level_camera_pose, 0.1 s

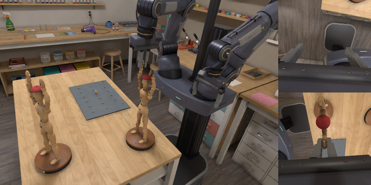R 35 308 733, -3 100 4, -86 -1 -52, 12. L 327 441 709, 0 100 0, -58 0 81, 110. Base. Camera 707, 4 52 85, 100 -7 0
R509577433497600504414499448012 L582610427500600500442500581110 B500500500

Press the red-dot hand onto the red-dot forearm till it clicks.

R509578433497600504414499448000
